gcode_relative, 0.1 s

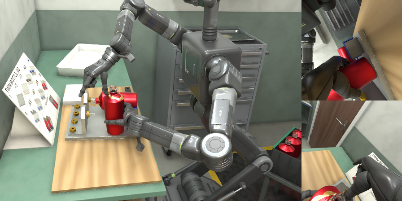R 522 103 225, 18 10 -98, 86 47 20, 71, tips 14 -12 123, 16 105 124, 6 44 74, -10 41 66, -22 39 59. L 443 80 95, 73 -62 -28, 66 75 4, 67, tips 15 -1 124, 20 -83 126, 3 -83 126, -13 -83 122, -28 -87 109. Base. Camera 554 1194 762, -21 -86 -46, -98 21 5

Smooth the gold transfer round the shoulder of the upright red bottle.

T1 G91 G1 X-0.9 Y-1.6 Z-0.2 A0.0 B0.0 C0.0 S71.7
T2 G91 G1 X0.0 Y0.0 Z0.0 A0.0 B0.0 C0.0 S52.7
